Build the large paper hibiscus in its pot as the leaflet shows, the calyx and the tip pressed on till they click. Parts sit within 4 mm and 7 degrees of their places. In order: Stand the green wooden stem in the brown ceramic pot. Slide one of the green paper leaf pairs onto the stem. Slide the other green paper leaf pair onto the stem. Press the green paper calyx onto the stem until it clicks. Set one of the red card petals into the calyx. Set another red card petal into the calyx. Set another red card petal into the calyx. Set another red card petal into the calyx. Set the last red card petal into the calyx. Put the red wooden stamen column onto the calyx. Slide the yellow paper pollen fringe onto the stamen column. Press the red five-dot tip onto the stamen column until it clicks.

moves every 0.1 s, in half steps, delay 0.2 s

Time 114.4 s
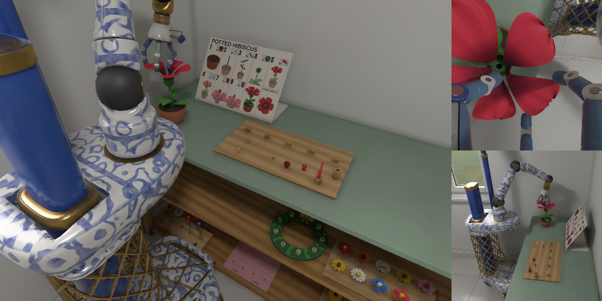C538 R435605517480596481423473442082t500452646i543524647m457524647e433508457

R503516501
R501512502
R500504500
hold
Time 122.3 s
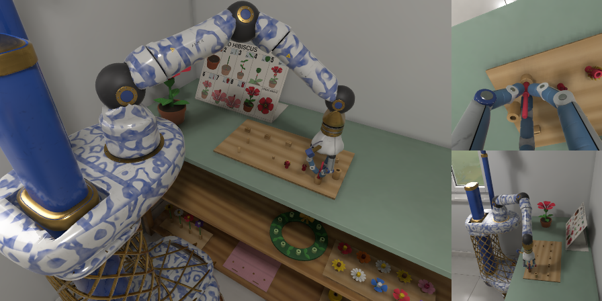C538 R577654422501600500482501598007t500487647i509505647m491506647e511548442

R500488500t500503499
R500478500
R500470500
R500466500
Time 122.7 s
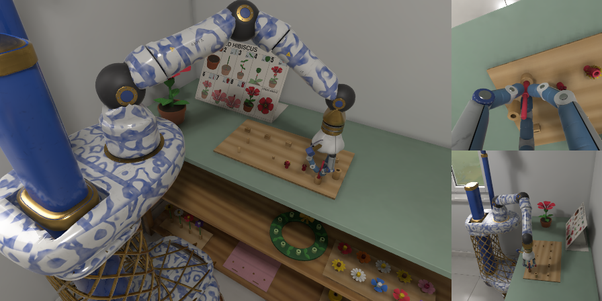C538 R577651422501600500482501598007t500487646i509505646m491505646e510546442

R500468500e491486505
R500478500
hold
hold
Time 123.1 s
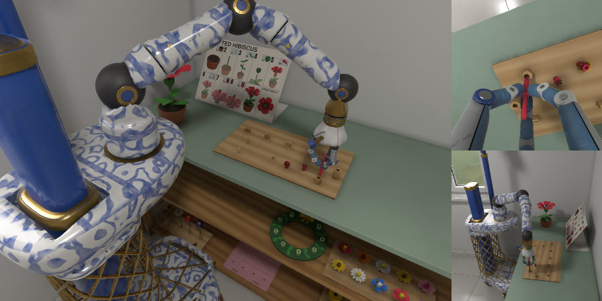C538 R577645422501600500482501598006t500487646i509505646m491505647e509543442

hold
R483492513500498500500
R465484526500496500500
R447476541500494500500
R432468553500492500500
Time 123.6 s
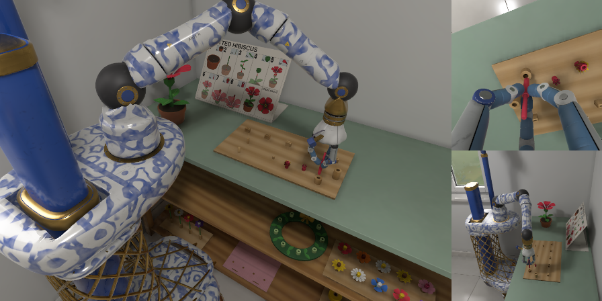C538 R576644423501600500481500598006t500487646i509505646m491505647e507541443

R422464559500490500500e429442539
R417462563498490501500e425446539
R414460566499490503500e419446530
R415460564499488503500e418448522
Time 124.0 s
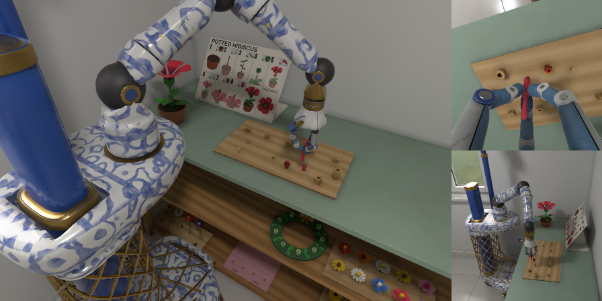C538 R560637435502600500475501597006t500487646i509505646m491505647e491526452

R415460564499488503500e418452515
R416462565499490503500e419454511
R416462565499490503500e417458505
R414460566499490503500e416462499
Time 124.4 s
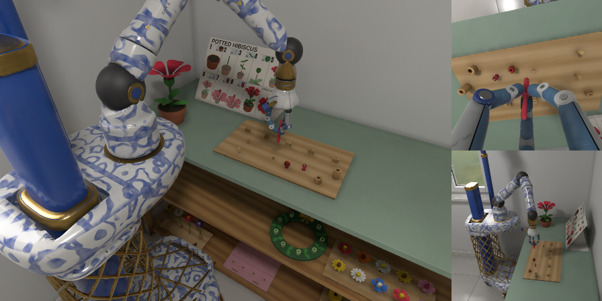C538 R541628449502600499467501594006t500487646i509505646m491505647e472515455

R415460564499490503500e418464492
R415460564500488500500e422468486
R415462564498488501500
R416462565499490503500
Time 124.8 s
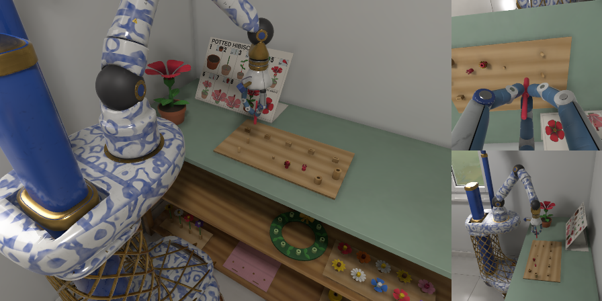C538 R522619464502600499459502591006t500487646i509505646m491505647e454506453

R416462565499490503500
R417462563499490503500e444484476
R417462563501490502500e449488476
R417460565500488500500
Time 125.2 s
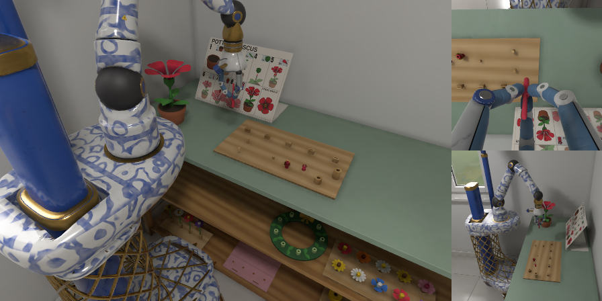C538 R503610478502600498452503588006t500487646i509505646m491505647e440502448

R417460563498490501500
R415462564499490503500
R417462565499488503500e467500493
R419462564501488502500e468504499
